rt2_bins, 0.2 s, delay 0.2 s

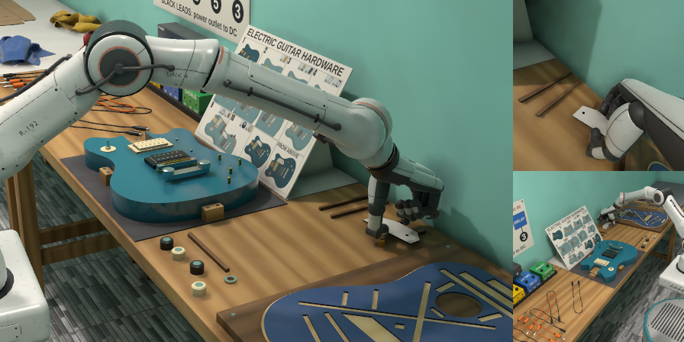R 840 -149 806, 5 2 -100, 97 25 5, 26, tips 24 33 154, 23 99 156, 9 62 105, -14 57 94, -30 55 84. Base. Camera 3 -1236 1520, 40 82 -41, 90 -43 2

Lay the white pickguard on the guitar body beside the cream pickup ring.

0 128 128 128 128 128 128 224 129 132 128 129 125 128 128 128 128 128 128 128 128 128 128 128 128 128
